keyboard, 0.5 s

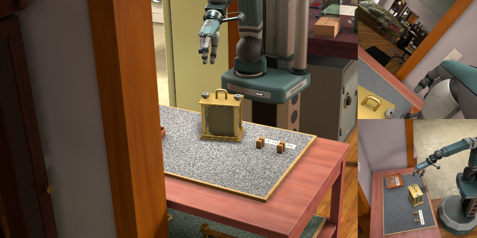R 62 638 1766, -8 94 -33, -42 -33 -84, 28, tips 15 17 124, 15 76 125, 6 43 74. Base. Camera 897, -2 43 90, 100 5 0

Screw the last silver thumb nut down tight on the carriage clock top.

> d1 w3 i1 q3 j4 x1
